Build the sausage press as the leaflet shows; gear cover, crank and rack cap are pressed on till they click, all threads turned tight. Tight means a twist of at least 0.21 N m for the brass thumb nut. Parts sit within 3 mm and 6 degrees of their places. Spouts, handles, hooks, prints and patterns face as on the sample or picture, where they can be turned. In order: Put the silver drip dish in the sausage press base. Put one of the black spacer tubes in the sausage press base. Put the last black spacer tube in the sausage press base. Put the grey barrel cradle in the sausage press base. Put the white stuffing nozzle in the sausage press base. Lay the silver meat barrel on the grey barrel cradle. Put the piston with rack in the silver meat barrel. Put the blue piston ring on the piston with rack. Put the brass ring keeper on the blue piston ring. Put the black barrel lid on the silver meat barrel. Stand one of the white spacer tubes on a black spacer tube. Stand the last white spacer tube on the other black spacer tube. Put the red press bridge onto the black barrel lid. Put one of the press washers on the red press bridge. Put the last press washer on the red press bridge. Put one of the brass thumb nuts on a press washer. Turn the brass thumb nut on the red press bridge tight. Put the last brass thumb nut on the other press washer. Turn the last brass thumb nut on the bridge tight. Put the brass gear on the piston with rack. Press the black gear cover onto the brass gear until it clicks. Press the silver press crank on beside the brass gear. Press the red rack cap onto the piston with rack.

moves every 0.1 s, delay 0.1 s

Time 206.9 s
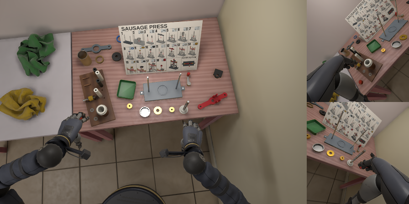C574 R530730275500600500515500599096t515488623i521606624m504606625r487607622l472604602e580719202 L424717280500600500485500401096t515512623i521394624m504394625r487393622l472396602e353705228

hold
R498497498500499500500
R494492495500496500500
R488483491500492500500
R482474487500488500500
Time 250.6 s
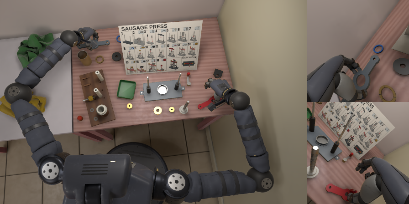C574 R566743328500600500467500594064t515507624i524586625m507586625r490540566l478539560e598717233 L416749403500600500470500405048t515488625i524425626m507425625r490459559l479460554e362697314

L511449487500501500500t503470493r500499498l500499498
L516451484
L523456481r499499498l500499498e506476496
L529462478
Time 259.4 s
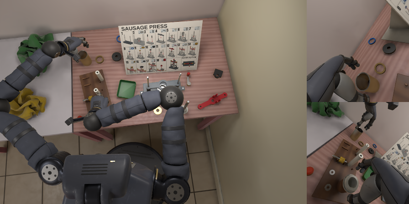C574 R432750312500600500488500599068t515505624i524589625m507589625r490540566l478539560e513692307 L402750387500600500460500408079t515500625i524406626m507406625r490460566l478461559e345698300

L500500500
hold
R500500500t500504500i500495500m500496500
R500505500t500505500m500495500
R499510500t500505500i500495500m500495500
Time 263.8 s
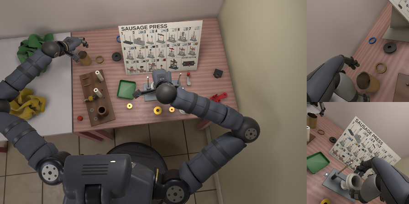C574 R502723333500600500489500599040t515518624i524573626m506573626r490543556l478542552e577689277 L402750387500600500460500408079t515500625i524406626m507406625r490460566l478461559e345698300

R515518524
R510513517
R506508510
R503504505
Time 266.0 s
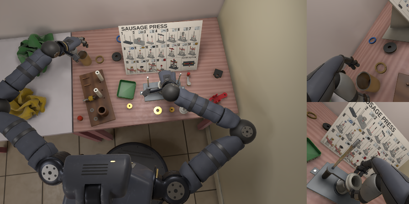C574 R509748343503600503489497599040t515518624i524573626m506573626r490543556l478542552e581703277 L402750387500600500460500408079t515500625i524406626m507406625r490460566l478461559e345698300

Rt500501500i500499500m500499500 L500509500
Rt500498500i500502500m500502500 L500514499t500496500i500504500m500505500
Rt500497500i500503500m500503500 L500515500t500496500i500504500m500505500
Rt500497500i500504500m500505500 L500513500t500496500i500504500m500505500
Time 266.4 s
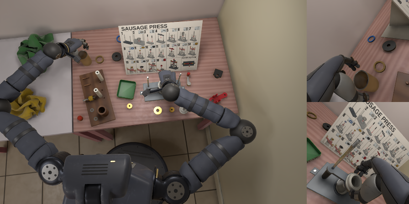C574 R509748343503600503489497599044t515516624i524575626m506575626r490543556l478542552e581703277 L402755387500600500460500408069t515496625i524411626m507412625r490460566l478461559e345700300

R499499500t500493500i500508500m500508500r500499502l500500501 L500509500t500496500i500504500m500505500
R494496499t500496500r500498504l501498505 L500504500500501500500t499496500i500504500m500505500
R490493497r500499503l500499504 Lt499496500i500504500m500505500
R495488489500501500500i500501500r500497504l500499502 L500500500t500496500i500504500m500505500
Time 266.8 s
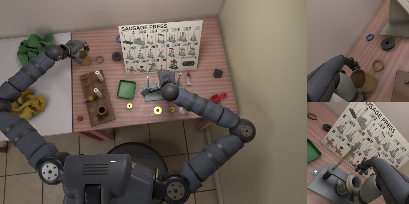C574 R506747343503600504489497599056t515511624i524582626m506583626r490541560l478540555e580702278 L402757387500600500460500409059t515491625i524416626m506419625r490460566l478461559e345701301

R504484481500502500500r500499505l501498503 Lt500496500i500505500m500505500
R517482472499503500500 Lt500496500i500505500m500505500
R525481467499504501500r500501504l501499503 Lt500496500i500505500m500501500
R530481464499505501500 Lt500501500i500505500m500499500
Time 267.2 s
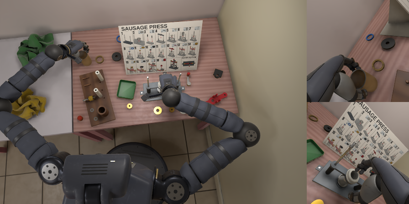C574 R510740334503600503492497600057t515511624i524582626m506583626r490540564l479539558e583700274 L402757387500600500460500409051t515488625i524421626m506423625r490460566l478461559e345701301

R532481464499505501500e522495457 Lt501500500i500501500m500501500
R537484468499505500500l500500501 Lt501489499i500505499m500506499r500500499l501500499
R541488474499505500500 Lt502477496i499510498m500511497r500500497l501500497
R546495484499505501500 Lt502470493i499514497m499514496
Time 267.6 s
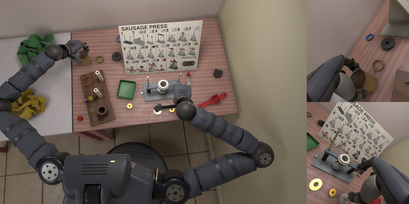C574 R527733318502600502501498600057t515511624i524582626m506583626r490540566l479539560e594700250 L402757387500600500460500409048t515486624i524423625m507424625r490460565l479461558e345701301

R549502495499506501500 L501499500r500500497l501500497
R549509507499506500500 L503493499t502470493i498516497m499515496r500500497l501499498
R546513515499505500500 L507487498l501499498e503492502
R543516518499504500500 L520481495r500500497l500500498e506488504
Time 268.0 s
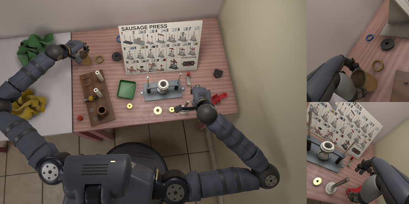C574 R547735319501600501509499600057t515511624i524582626m506583626r490540566l478539560e598706235 L403755386500600500460500408046t515485624i523424625m506424625r490460561l479460555e345700301

R541516519499504500500 L533478490e510486507
R536515517500504500500 L543475487500501500500r500499497l500500498e514485510
R529511514500503500500 L546474487e517484512
R519508510500502500500 L548473486500501500500e520483513
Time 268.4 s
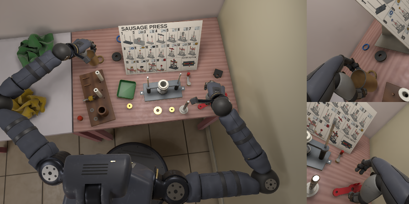C574 R561741326500600500514500599057t515511624i524582626m506583626r490540566l478539560e598708233 L417747382500600500459500409046t515485624i523424625m505424625r490460559l479460553e348695303

R512505506500502500500 L547474485500501500500t501470493r500499498l500499499e523483514
L548474485499502500500e525481513
R502500500 L548473486e528480513
L547474486500501500500r499499499l500499499e529481512
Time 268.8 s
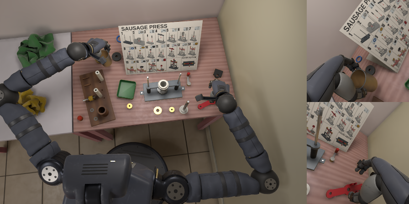C574 R566743328500600500516500599057t515511624i524582626m506583626r490540566l478539560e598708233 L438736376500600500457500410046t515485624i523424625m505424625r490459557l478459552e358688309

L547474486e531481511
L547474486500501499500e532481509
L548473485500502499500e535481508
L548474485e537482507
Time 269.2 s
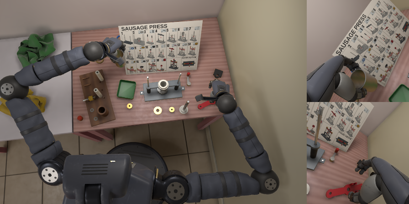C574 R566743328500600500516500599057t515511624i524582626m506583626r490540566l478539560e598708233 L460724369500600500456500410046t515485624i523424625m505424625r490458556l478458551e375677314

L548474485500501500500e539483505
L548477484500501500500e540484503
L548481483500502500500e540486502
L548490479500503500500e538490502
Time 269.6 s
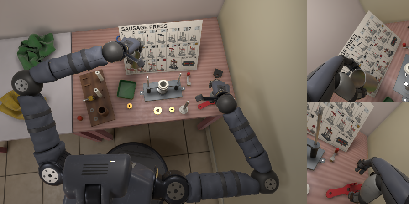C574 R566743328500600500516500599057t515511624i524582626m506583626r490540566l479539560e598708233 L478715363500600500454500411046t515485624i523424625m505424625r490458556l478458551e388672315

L547500475501504500500e536494501
L544511472501504500500e532498501
L539518472500505499500e529501501
L532520474500505499500
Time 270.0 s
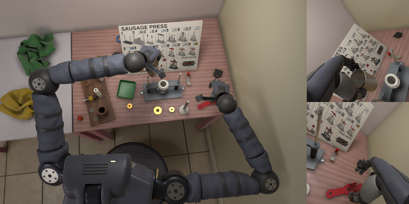C574 R566743328500600500516500599057t515511624i524582626m506583626r490540566l478539560e598708233 L500718350500600500448500414046t515485624i523424625m505424625r490458556l478458551e407669316

L525518478500504500500
L518512485
L511508491500502499500
L505503496500501499500
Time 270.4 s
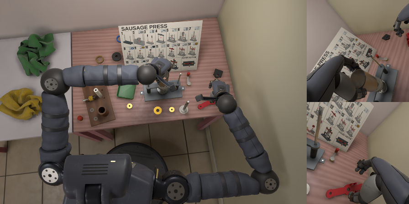C574 R566743328500600500516500599057t515511624i524582626m506583626r490540566l478539560e598708233 L508724343500600500445500417046t515485624i523424625m505424625r490458556l478458551e413671316

hold
hold
hold
hold
hold
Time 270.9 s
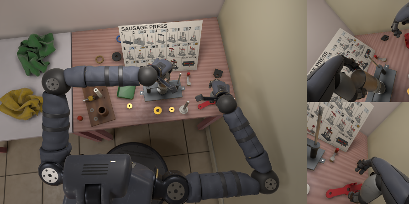C574 R566743328500600500516500599057t515511624i524582626m506583626r490540566l479539560e598708233 L509725343500600500445500417046t515485624i523424625m505424625r490458556l478458551e414671316

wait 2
L499504499
L499510499
L500513500
L500511500
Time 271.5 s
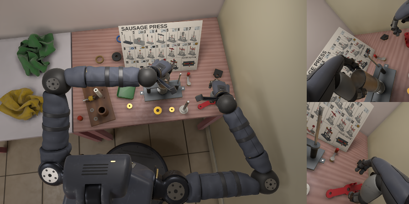C574 R566743328500600500516500599057t515511624i524582626m506583626r490540566l478539560e598708233 L508728343500600500445500417046t515485624i523424625m505424625r490458556l478458551e414672317

L500508500
L500506499
L500505499
L500505500
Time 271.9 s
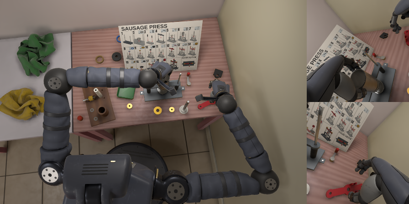C574 R566743328500600500516500599057t515511624i524582626m506583626r490540566l478539560e598708233 L509732343500600500445500417046t515485624i523424625m505424625r490458556l478458551e414674318

hold
hold
L499499499
hold
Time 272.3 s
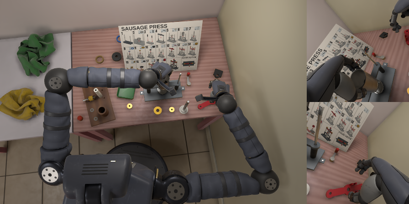C574 R566743328500600500516500599057t515511624i524582626m506583626r490540566l478539560e598708233 L509733343500600500445500417046t515485624i523424625m505424625r490458556l478458551e414674318

R500499499t500504500i499496500m500495500 Lt500477496i499512498m501511497r500499500
R501495496t500505500i499490500m500494500 Lt500492499i500504499m500504499
R502489491t500505500i500495500 Lt500501500i500499500m500499500r500501500
R503482484501501500500t500504500i500494499m500494499 Lt501502500i500498500m499498500r500501500
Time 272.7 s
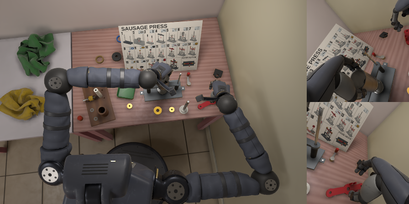C574 R566742327500600500516500599048t515515624i523576626m506578626r490540566l478539560e598708232 L508733343500600500445500417048t514486624i524424625m506424625r490457556l478458551e414674318

R503476478500503500500t500504500m500495499 Lt501503500i500497500m500497500
R498473474500507500500t500504500i500497500 Lt500503500i500496500m500496500
R492473473500510500500t500501500i500501500m501500500 L500499500t500508500i500490500m500490500r500500503l500501504
R486472471500514500500t501506499i500497500m500497499r500500499l500500499 L500493500t500506500i500492500r500501504l500501503
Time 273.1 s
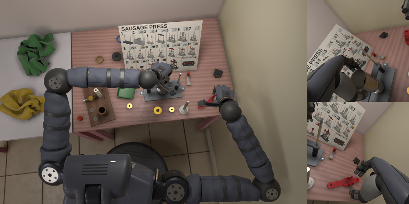C574 R566732317500600501523499597039t515519624i524572625m506573625r490540566l479539560e598708226 L508732343500600500445500417056t515490624i524419625m506420625r490458556l478458551e414674318

R480472472499517500500t500502500i500499500m500499500r500499500l501500500 L499485500500501500500m501494500r500501507l501502506e499492496
R469480482499517500500t500508499i500496500m500496500r500500499l500500499 L495475503500505500500t501500500l501501503e492491496
R459492494499515500500t500499501i500501501m500501501r500500501l501500500e495479540 L489469507500509500500r500500504l500500503e483494498
R457505508500511500500i500502500e492479545 L480468512500515500500r500500502l500500502
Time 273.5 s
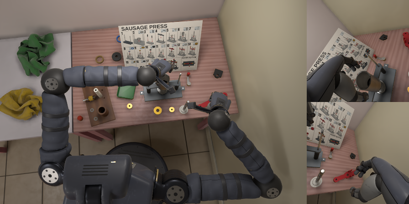C574 R553722308500600501547500588031t515524624i524570625m506570625r490540566l479539559e597702234 L507723344500600500439500421067t515494624i524412625m507412625r490459564l478460557e410671317

R461513516500508500500i500502500l500500501 L472470516500520500500r500500502
R467515516499505500500t500499500 L465480518500518500500
R474512513499503500500 L459491520500515500500r500500501l501500501
R482508510500502500500 L455500521500512500500
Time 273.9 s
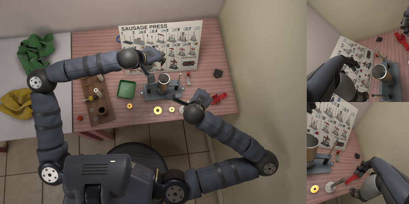C574 R539728314500600500554500584036t515521625i524572625m506572625r490540567l478539560e593697252 L492714352500600501421501439067t515494624i524412625m507412625r490459565l478461559e395676319

R489505506r500500499 L452506521499509500500e462517500
R495503502 L452509521499508501500e463516497
L452508522500508501500e466518496
L452508522500508500500e469519496
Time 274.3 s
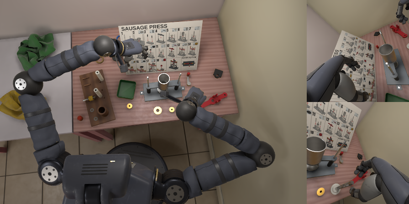C574 R536729316500600500555500583036t515522625i524572625m506572625r490540566l478539560e592697256 L472717361500600500414500449067t515494624i524412625m507412625r490459566l479461559e379684318

L454508521500507500500
L460507519500506500500
R500500500 L467506515500505500500
L477504510500504501500
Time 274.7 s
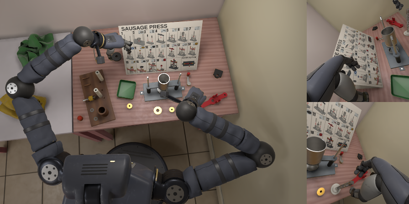C574 R536729316500600500555500583036t515522625i524572625m506572625r490540566l478539560e592697256 L456719369501600500410500457067t515494624i524412625m507412625r490459566l479461559e371689317

L486502506500503501500
L493501503
hold
hold
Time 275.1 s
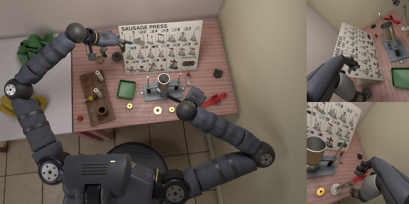C574 R536729316500600500555500583036t515522625i524572625m506572625r490540566l478539560e592697256 L451720371500600500408500460067t515494624i524412625m507412625r490459566l479461559e368692316

hold
hold
hold
L501500500
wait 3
R499504500t500506500i500495500m500495500
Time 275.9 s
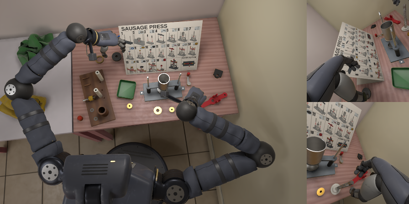C574 R536729316500600500555500583036t515522625i524572625m506572625r490540566l478539560e592697256 L451720371500600500408500460067t515494624i524412625m507412625r490459566l479461559e368692316

R499508500
R499512500i500495500m500495500
R500514500t500505500i500495500m500495500
R500512499t500505500i500495500m500495500
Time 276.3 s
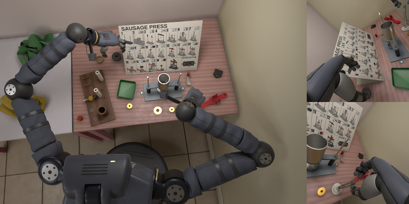C574 R536734316500600500555500584023t515528625i524566625m506566626r490540566l478539560e592698256 L451721371500600500408500460067t515494624i524412625m507412625r490459566l479461559e368692316

R500508499i500495500m500495500
Rt500505500i500495500m500494500
R500501500t499505500i500495500m500494500
Rt499505500i500495500m500494500
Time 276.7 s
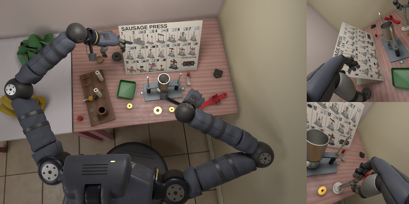C574 R536736316500600500555500583012t516533625i524561626m506560626r490540566l478539560e592699256 L451721371500600500408500460067t515494624i524412625m507412625r490459566l479461559e368692316

Rt500505500i500494500m500494500
R500500500t500501500i500494500m500499500
Rt500504499i500498499m500498499
Rt501510496i499497498m500496497r500500499l501500498
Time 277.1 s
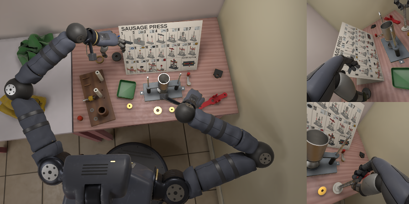C574 R536736316500600500555500583006t515535625i524556626m506556626r490540566l478539560e592699256 L451720371500600500408500460067t515494624i524412625m507412625r490459566l479461559e368692316

R500499500t501513496i499497498m500495497r500500497
R499494501t501511496i499496498l501500497
R498486502500499500500t501510497i499495498r500500497
R494477505500496500500m499495498r500500497l501500497
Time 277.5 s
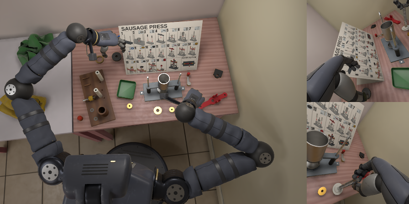C574 R536733316500600500555500584004t515537624i524557625m507556625r490540563l479539557e592698256 L451721371500600500408500460067t515494624i524412625m507412625r490459566l479461559e368692316

R489469508500493500500r500500497e494485508
R486461512500490500500t501511497i498494498m499494498r500500497l501501498e492481510
R484456514500488500500t501512496i498493498m500494497r500500497l500500498e489479512
R483454515500487500500t501513496m500493497l500500498
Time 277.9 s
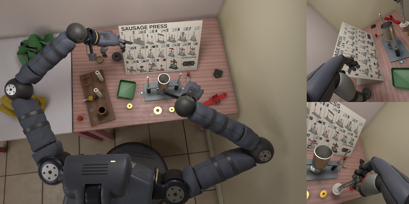C574 R530718321500600500543500590004t515537624i524557625m506556625r490540559l479539554e588691261 L451720371500600500408500460067t515494624i524412625m507412625r490459566l479461559e368692316

R483454514500487500500r500501498l500500498
R483454514500488500500i498493497
R483455514500488500500l500501499
R483456514500488500500t501513495r499501499
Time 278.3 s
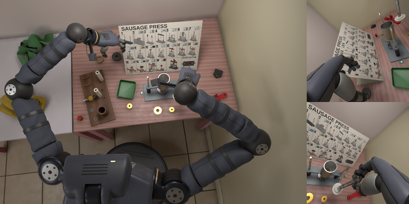C574 R523698327500600499525500597004t515537624i524556625m506556625r491541558l479540552e582683268 L451720371500600500408500460067t515494624i524412625m507412625r490459566l479461559e368692316

R483458515501488501500
R481466518501486501500e482484513
R479476522500485500500r500501499l500501499
R478488523500485500500
